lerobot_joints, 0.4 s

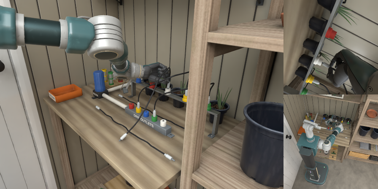R joints 82 16 -119 68 7 -72 40, 750 -157 155, 45 -85 -26, 88 47 0, 0, tips 17 37 106, 19 53 108, 7 44 67, -9 40 60, -21 40 54. Torso joints 750. Base. Camera 113 -748 480, 57 71 -41, 78 -63 -2
{"j1.pos": 81.5, "j2.pos": 16.5, "j3.pos": -119.3, "j4.pos": 67.8, "j5.pos": 7.3, "j6.pos": -72.1, "j7.pos": 39.8, "grip.pos": 0, "thumb_x.pos": 17.4, "thumb_y.pos": 36.9, "thumb_z.pos": 106.0, "index_x.pos": 18.9, "index_y.pos": 53.1, "index_z.pos": 108.1, "middle_x.pos": 6.8, "middle_y.pos": 44.0, "middle_z.pos": 67.0, "ring_x.pos": -9.4, "ring_y.pos": 40.1, "ring_z.pos": 59.6, "little_x.pos": -21.1, "little_y.pos": 39.8, "little_z.pos": 53.7, "t1.pos": 749.7, "forward.pos": 0.0, "left.pos": 0.0, "turn_left.pos": 0.0}

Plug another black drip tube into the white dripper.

{"j1.pos": 80.3, "j2.pos": 15.8, "j3.pos": -119.4, "j4.pos": 66.7, "j5.pos": 6.7, "j6.pos": -71.9, "j7.pos": 40.4, "grip.pos": 0, "thumb_x.pos": 23.3, "thumb_y.pos": 68.5, "thumb_z.pos": 79.7, "index_x.pos": 26.4, "index_y.pos": 25.1, "index_z.pos": 80.6, "middle_x.pos": 6.8, "middle_y.pos": 44.5, "middle_z.pos": 63.0, "ring_x.pos": -9.5, "ring_y.pos": 41.1, "ring_z.pos": 57.2, "little_x.pos": -21.1, "little_y.pos": 40.8, "little_z.pos": 51.8, "t1.pos": 749.5, "forward.pos": -0.1, "left.pos": 0.0, "turn_left.pos": 0.0}
